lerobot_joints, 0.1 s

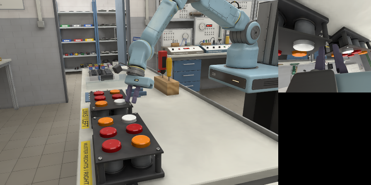R joints -15 59 1 83 43 20 101, 706 225 96, 36 35 -87, -71 71 -1, 18. Torso joints 585. Base. Camera 831 951 335, -21 -94 -28, -97 23 -3
{"j1.pos": -14.5, "j2.pos": 59.0, "j3.pos": 1.3, "j4.pos": 82.6, "j5.pos": 43.3, "j6.pos": 20.3, "j7.pos": 100.8, "grip.pos": 25, "t1.pos": 584.5, "forward.pos": 0.0, "left.pos": 0.0, "turn_left.pos": 0.0}

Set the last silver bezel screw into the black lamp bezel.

{"j1.pos": -13.5, "j2.pos": 57.2, "j3.pos": -1.7, "j4.pos": 81.6, "j5.pos": 41.3, "j6.pos": 24.7, "j7.pos": 101.3, "grip.pos": 25, "t1.pos": 584.5, "forward.pos": 0.0, "left.pos": 0.1, "turn_left.pos": 0.0}
